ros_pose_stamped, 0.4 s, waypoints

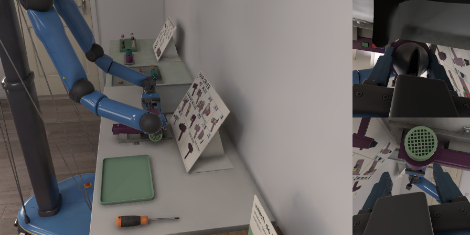R 486 -324 116, 17 83 -53, -94 -3 -35, 73. L 491 -105 50, 0 -94 -34, 100 -1 1, 59. Base. Camera 370 -1475 802, 15 86 -49, 99 -17 1
right_pose: {position: {x: 0.4861, y: -0.3236, z: 0.1165}, orientation: {x: -0.684, y: 0.546, z: 0.220, w: 0.431}}
right_gripper: {position: 0.0726}
left_pose: {position: {x: 0.4909, y: -0.1048, z: 0.0500}, orientation: {x: 0.582, y: 0.576, z: -0.405, w: 0.407}}
left_gripper: {position: 0.0588}
base: {forward: 0.0000, left: 0.0000, turn_left: 0.000}

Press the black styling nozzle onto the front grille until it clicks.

right_pose: {position: {x: 0.4860, y: -0.3241, z: 0.1164}, orientation: {x: -0.685, y: 0.545, z: 0.220, w: 0.431}}
left_pose: {position: {x: 0.4903, y: -0.1141, z: 0.0498}, orientation: {x: 0.590, y: 0.571, z: -0.405, w: 0.403}}
left_gripper: {position: 0.0491}
